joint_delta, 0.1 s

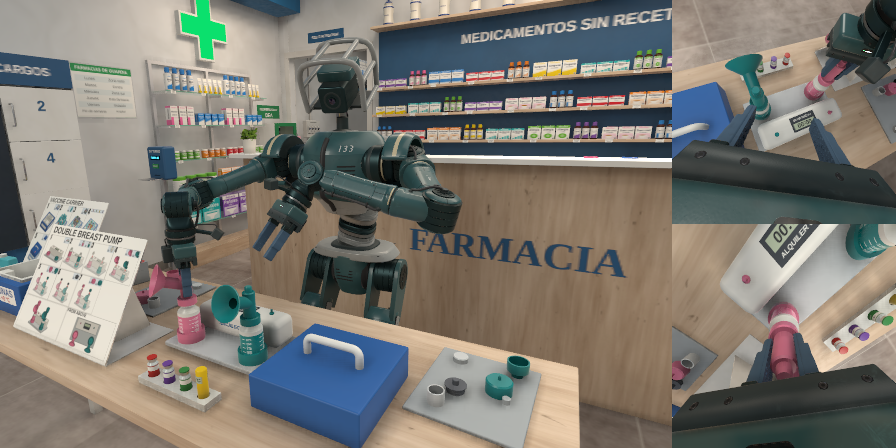R joints 72 26 -71 75 -109 95 -104, 551 -153 148, 1 0 -100, 52 85 0, 27. L joints 73 35 -72 121 -128 79 49, 471 32 251, 53 -34 -78, -54 -84 0, 75. Torso joints 440. Base. Camera 1165 629 522, -84 -49 -23, -50 87 -2

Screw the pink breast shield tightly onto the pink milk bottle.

R476495529499477508762474 L472466471517440419469500 T501 B500500500
